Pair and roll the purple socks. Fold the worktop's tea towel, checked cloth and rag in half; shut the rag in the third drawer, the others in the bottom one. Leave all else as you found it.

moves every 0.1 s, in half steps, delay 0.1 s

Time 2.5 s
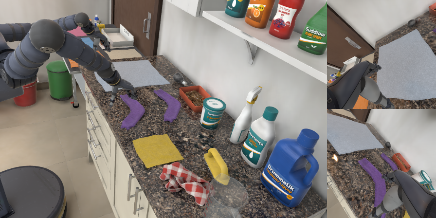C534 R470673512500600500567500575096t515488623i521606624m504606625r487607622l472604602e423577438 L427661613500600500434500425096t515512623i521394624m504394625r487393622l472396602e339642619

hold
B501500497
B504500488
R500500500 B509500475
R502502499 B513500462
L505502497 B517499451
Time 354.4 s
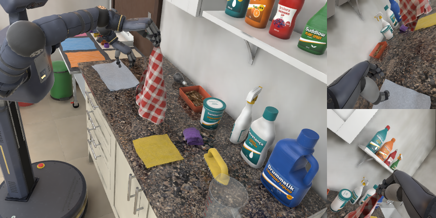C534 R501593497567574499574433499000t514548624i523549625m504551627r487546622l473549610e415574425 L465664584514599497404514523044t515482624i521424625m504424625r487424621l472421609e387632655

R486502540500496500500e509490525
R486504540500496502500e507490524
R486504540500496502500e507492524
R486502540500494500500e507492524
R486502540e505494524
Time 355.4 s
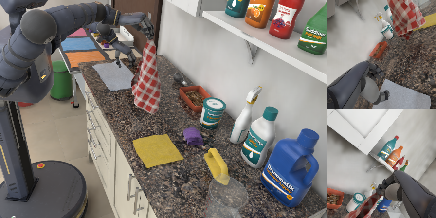C534 R495594518567574503574433505000t514548624i523549625m504551627r487546622l473549610e418570438 L465664584514599497404514523044t515482624i521424625m504424625r487424621l472421609e387631655

hold
hold
hold
hold
hold
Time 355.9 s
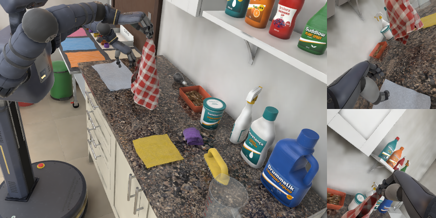C534 R494594519567574504574433505000t514548624i523549625m504551627r487546622l473549610e418570439 L465664584514599497404514523044t515482624i521424625m504424625r487424621l472421609e387631655

hold
hold
hold
hold
hold
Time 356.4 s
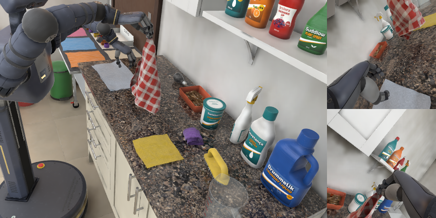C534 R494594519567574504574433505000t514548624i523549625m504551627r487546622l473549610e418570439 L465664584514599497404514523044t515482624i521424625m504424625r487424621l472421609e387631655

hold
hold
hold
hold
hold
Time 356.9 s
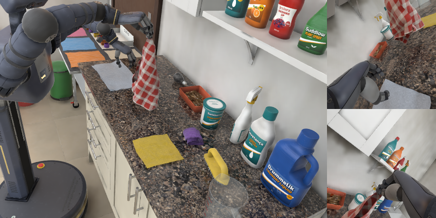C534 R494594519567574504574433505000t514548624i523549625m504551627r487546622l473549610e418570439 L465664584514599497404514523044t515482624i521424625m504424625r487424621l472421609e387631655

hold
hold
hold
hold
hold
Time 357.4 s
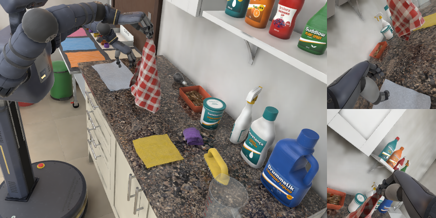C534 R494594519567574504574433505000t514548624i523549625m504551627r487546622l473549610e418570439 L465664584514599497404514523044t515482624i521424625m504424625r487424621l472421609e387631655

hold
hold
hold
hold
hold
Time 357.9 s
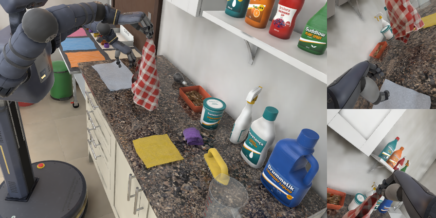C534 R494594519567574504574433505000t514548624i523549625m504551627r487546622l473549610e418570439 L465664584514599497404514523044t515482624i521424625m504424625r487424621l472421609e387631655

hold
hold
hold
hold
hold
